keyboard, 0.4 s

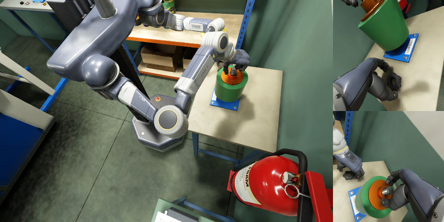R 199 602 485, 1 100 -2, 95 -1 31, 46, tips 15 16 125, 24 76 126, 5 77 126, -10 42 56, -22 41 51. L 203 787 649, 0 100 0, -53 0 85, 69, tips 15 -5 124, 24 -91 126, 7 -88 125, -10 -40 66, -21 -40 59. Base. Camera 835, -15 88 45, 99 17 0

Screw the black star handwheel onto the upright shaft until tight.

R> a10 r54 s23 i4 q2 j2 z19 thumb 0 -4 0 index 0 7 0 middle 1 5 0 ring 0 -1 4 little 1 -1 4 L> f21 x13 thumb 0 -5 0 index 0 5 0 middle 0 7 0
